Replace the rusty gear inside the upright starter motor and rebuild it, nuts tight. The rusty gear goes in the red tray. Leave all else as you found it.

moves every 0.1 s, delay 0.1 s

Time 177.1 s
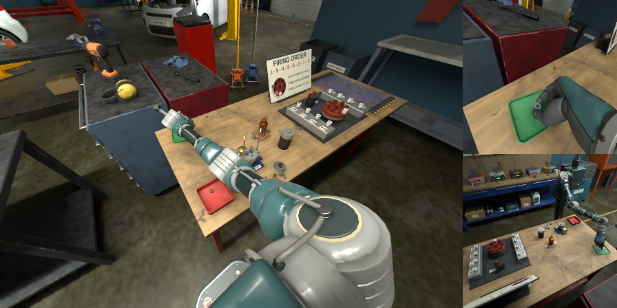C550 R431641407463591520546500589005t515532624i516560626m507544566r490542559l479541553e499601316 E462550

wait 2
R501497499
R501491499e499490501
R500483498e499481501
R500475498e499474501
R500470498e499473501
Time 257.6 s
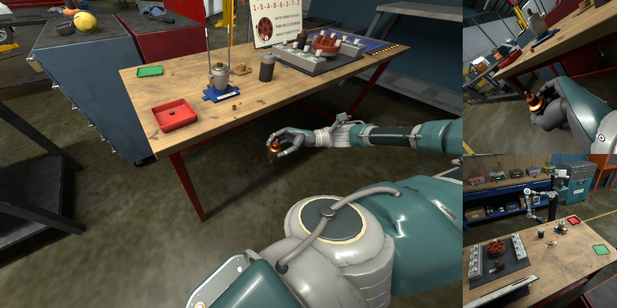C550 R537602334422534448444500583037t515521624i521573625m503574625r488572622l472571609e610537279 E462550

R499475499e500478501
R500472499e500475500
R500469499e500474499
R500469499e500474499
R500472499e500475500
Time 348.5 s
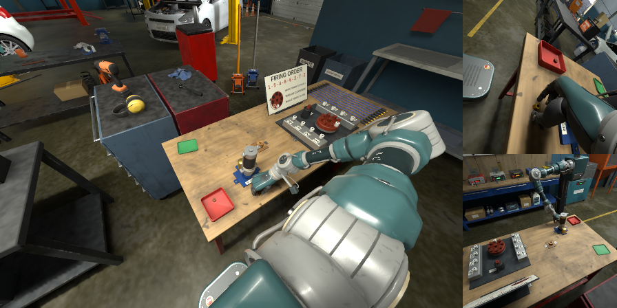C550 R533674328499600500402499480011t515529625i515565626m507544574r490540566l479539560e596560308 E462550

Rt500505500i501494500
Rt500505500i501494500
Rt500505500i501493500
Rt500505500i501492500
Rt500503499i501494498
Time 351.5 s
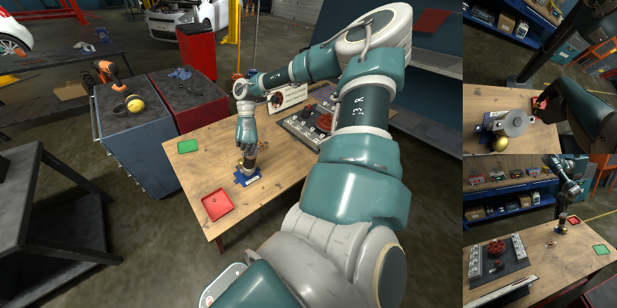C550 R519616347500600500512500401001t515536624i516559626m507545563r490542556l478542551e564523325 E462550

R491501510500463501500
R495502505500477500500
hold
R499499499501498500500
hold
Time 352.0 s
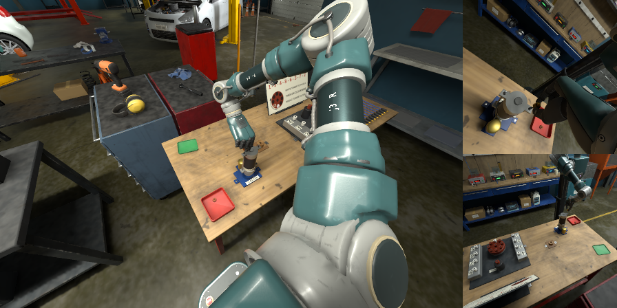C550 R516616351500600500554500416001t515536624i516559626m507544563r490542556l478542551e549521330 E462550

hold
R500503497501500501500
R500505497502500502500
R500506497
R500504497
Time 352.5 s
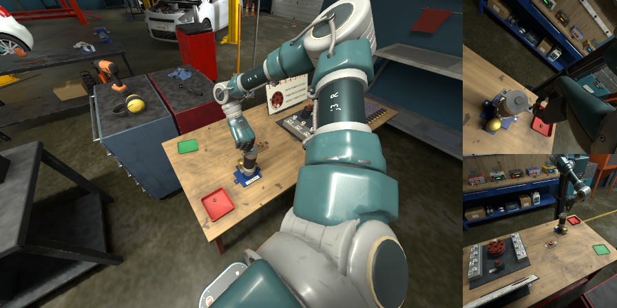C550 R516617351498600502554502416001t515536624i516559626m507544563r490542556l478542551e550521329 E462550

R500504498
R499503498
R499503498t502512496m500501500r500501499
R500503498
R500503498
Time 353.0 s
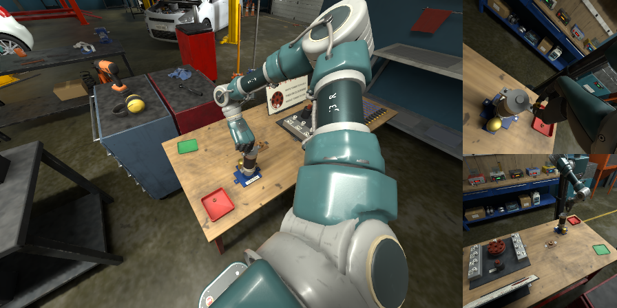C550 R515619351498600502554502416001t515536624i516559626m507545563r490542556l478542550e550522330 E462550

R500503499
R500503499
R500504498
R500503498
hold
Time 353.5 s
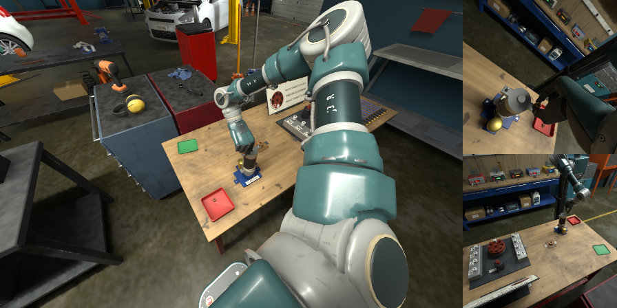C550 R516621351498600502554503416001t516536624i516559626m507545563r490543556l478542550e549523330 E462550

hold
hold
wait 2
R501499497
hold
hold
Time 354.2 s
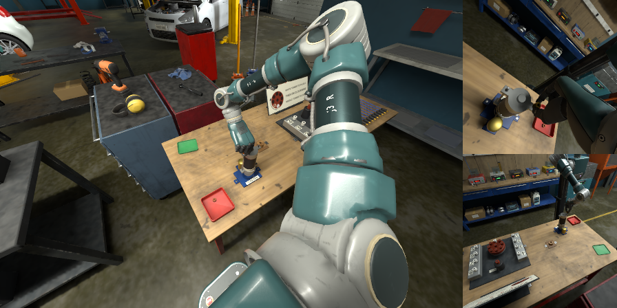C550 R516621351498600502554503416001t516536624i516559626m507545563r490543556l478542550e549523330 E462550

R500499498
hold
Rt502514495i502487496
R500500498t502517494i503485495
R500501498500500499500
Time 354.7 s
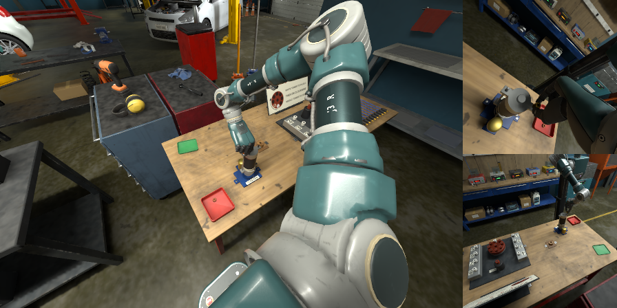C550 R516621351498600502554503416001t516536624i516558626m507545563r490543556l478542550e549523330 E462550

R500502498i503484494
R501503498499500499500
R501504498499500499500
R501503498499504499500
R501502497500522499500
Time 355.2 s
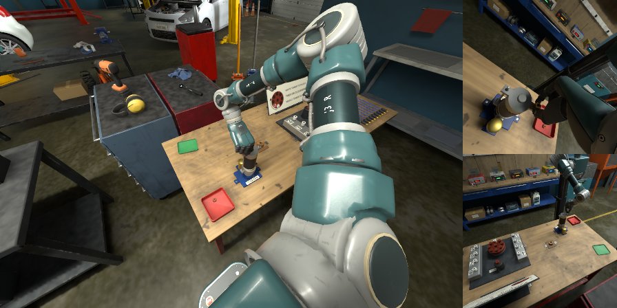C550 R516622351499600501554501416001t515535624i517558626m507545563r490543556l478542550e548524331 E462550

R501502498500541500500
R501502498500553500500
R501502498500556500500t504517494i501486495e539512492
R501501498500556500500
R501501498500557500500
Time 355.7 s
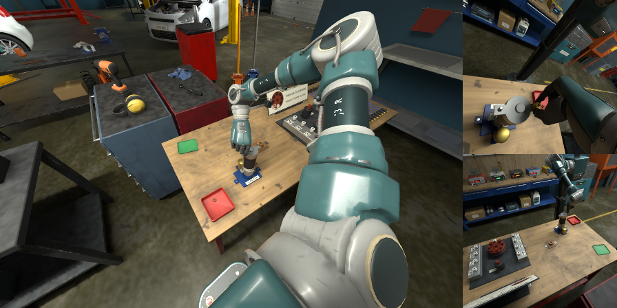C550 R516623351500600501493501400001t514535624i517557625m507545563r490543556l478542550e558527329 E462550

R501502498500557499500
R501502498500557499500
R501501498501556499500t506517494
R501502498501557500500
R500502498501557500500
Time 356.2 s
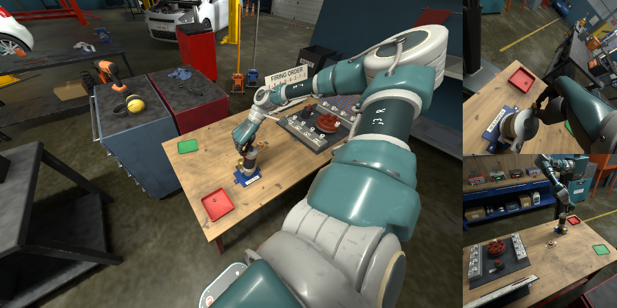C550 R515623351501600500414501449001t514536624i516558626m507545563r490543556l478542550e580528318 E462550

R500502498500557500500
R501502498500556500500
R501502498501556500500
R501502498501556499500
R501502498500556499500
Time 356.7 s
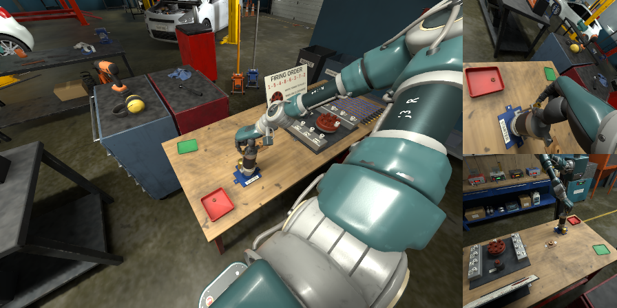C550 R514623351499600500408500540001t516536624i516558626m507545563r490543556l478542550e579513310 E462550

R501502498500556500500
R500502498501555500500e457488514
R500502498501555500500e474504516
R501502499501555500500e497522519
R501502498500556500500e503531522
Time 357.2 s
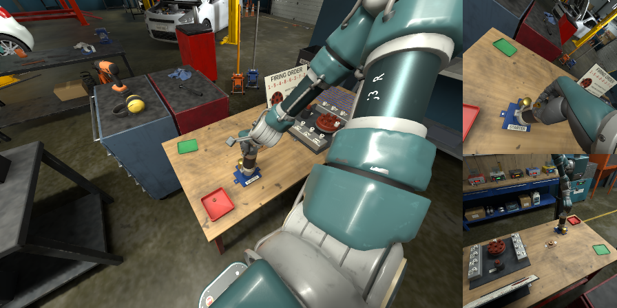C550 R515623351499600500479500598001t516536624i516558626m507545563r490543556l478542550e559502316 E462550

R501502498499556499500e497533524
R501502498499556499500
R500502498499556500500e483526521
R500502498499556500500
R501502498499554500500
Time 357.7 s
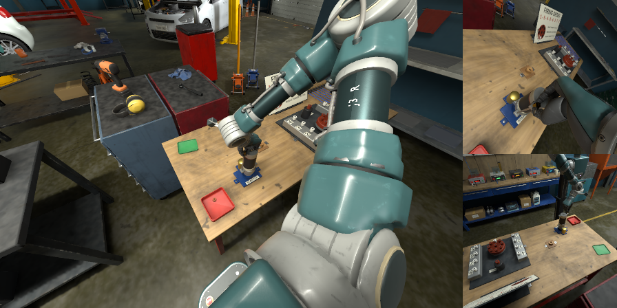C550 R516622351500600500567500574001t517535624i516558626m507545563r490543556l478542550e555515326 E462550

R500502498500538500500
hold
R501501498500504500500t502517494
hold
hold
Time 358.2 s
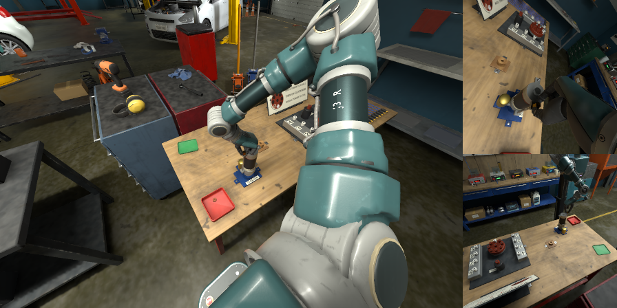C550 R516623351499600500595501531001t517535624i516558626m507545563r490543556l478542550e550519329 E462550

R501502499500499500500t500509497i501492497
R501502499500494500500t500501500i500499500
R501502499500476500500t500499500i500501500
R501501499500456500500t500499500i500502500
R501501499500445500500t500499500i500503500
